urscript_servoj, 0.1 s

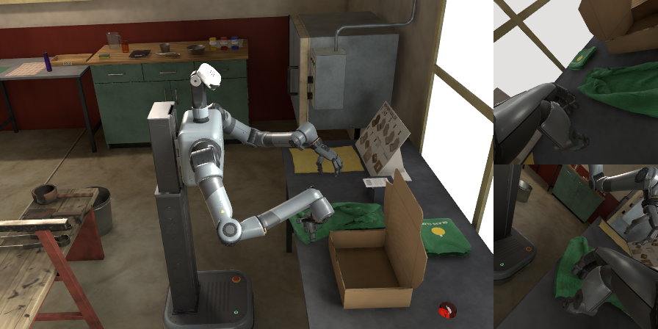R joints 14 48 -10 105 87 -91 -68, 484 -259 34, 1 2 -100, -9 100 2, 47, tips 17 15 124, 26 78 125, 6 78 125, -15 79 121. L joints 35 35 -36 110 33 -73 27, 611 67 133, 8 -4 -100, -89 46 -9, 52, tips 17 -12 124, 27 -81 125, 6 -81 125, -16 -81 121. Torso joints 632. Base. Camera 246 -1768 1210, -1 88 -48, 100 -2 -4
servoj([0.2416, 0.8313, -0.1755, 1.8263, 1.5265, -1.5940, -1.1840]) # right
rq_move(131) # right
set_thumb([0.017, 0.015, 0.124]) # right
set_index([0.026, 0.078, 0.125]) # right
set_middle([0.006, 0.078, 0.125]) # right
set_ring([-0.015, 0.079, 0.121]) # right
servoj([0.6140, 0.6066, -0.6293, 1.9192, 0.5783, -1.2782, 0.4792]) # left
rq_move(117) # left
set_thumb([0.017, -0.012, 0.124]) # left
set_index([0.027, -0.081, 0.125]) # left
set_middle([0.006, -0.081, 0.125]) # left
set_ring([-0.016, -0.081, 0.121]) # left
set_torso([0.632])
set_base([0.000, 0.000, 0.0000])

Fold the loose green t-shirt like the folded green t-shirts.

servoj([0.2411, 0.8298, -0.1789, 1.8230, 1.5229, -1.5910, -1.1876]) # right
rq_move(130) # right
set_middle([0.006, 0.079, 0.125]) # right
set_ring([-0.016, 0.078, 0.121]) # right
set_thumb([0.017, -0.013, 0.124]) # left
set_index([0.027, -0.080, 0.125]) # left
set_base([0.000, 0.000, -0.0001])
